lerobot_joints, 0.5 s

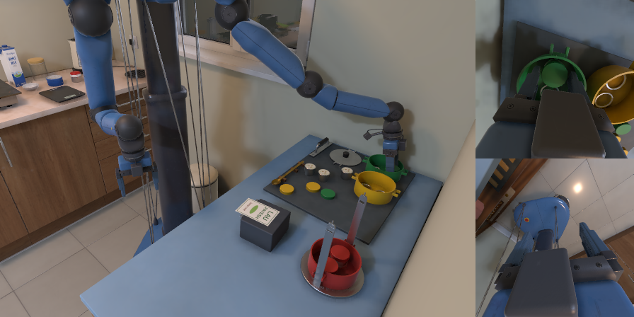R joints -14 -24 134 0 -109 14, 270 -170 79, 0 0 -100, 0 -100 0, 94. L joints 60 46 36 7 -69 -28, 427 765 58, 21 15 -97, 56 -83 0, 57. Torso joints 733. Base. Camera 1140 -186 716, -78 32 -53, 37 93 3
{"right_j1.pos": -13.5, "right_j2.pos": -24.5, "right_j3.pos": 133.9, "right_j4.pos": 0.0, "right_j5.pos": -109.4, "right_j6.pos": 13.5, "right_grip.pos": 100, "left_j1.pos": 59.8, "left_j2.pos": 46.2, "left_j3.pos": 36.2, "left_j4.pos": 6.7, "left_j5.pos": -68.9, "left_j6.pos": -27.7, "left_grip.pos": 61, "t1.pos": 732.7, "forward.pos": 0.0, "left.pos": 0.0, "turn_left.pos": 0.0}

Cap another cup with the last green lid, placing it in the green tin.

{"right_j1.pos": -13.5, "right_j2.pos": -24.4, "right_j3.pos": 133.9, "right_j4.pos": 0.0, "right_j5.pos": -109.4, "right_j6.pos": 13.5, "right_grip.pos": 100, "left_j1.pos": 59.4, "left_j2.pos": 42.2, "left_j3.pos": 50.8, "left_j4.pos": 6.3, "left_j5.pos": -79.8, "left_j6.pos": -25.8, "left_grip.pos": 61, "t1.pos": 732.6, "forward.pos": -0.1, "left.pos": -0.1, "turn_left.pos": 0.0}
